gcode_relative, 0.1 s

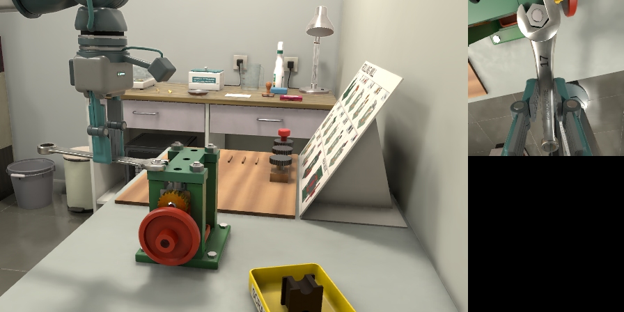R 673 8 162, 0 -1 -100, -20 -98 1, 18. Base. Camera 931 -569 336, -13 95 -28, 99 14 3

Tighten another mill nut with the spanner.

G91 G1 X-0.1 Y-0.3 Z3.1 A-0.3 B0.0 C0.6 S0.0
